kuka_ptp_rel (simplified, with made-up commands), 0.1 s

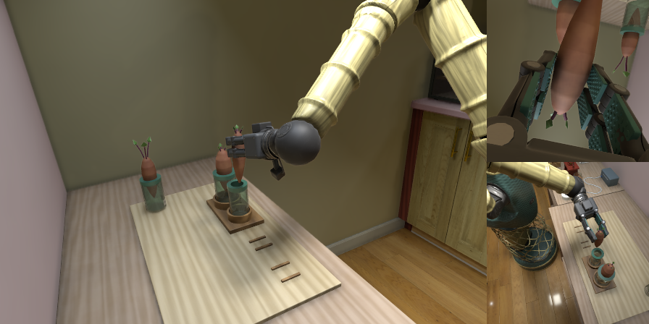R joints 156 25 30 127 65 87 -45, 706 -293 249, 65 -70 -29, 75 65 11, 37. Torso joints 478. Camera 537 457 532, 20 -90 -39, -98 -18 -7

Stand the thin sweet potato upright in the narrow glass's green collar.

PTP_REL {A1 0.12, A2 0.03, A3 -1.04, A4 0.44, A5 -2.54, A6 -0.66, A7 -0.86}
GRIP(31.2)
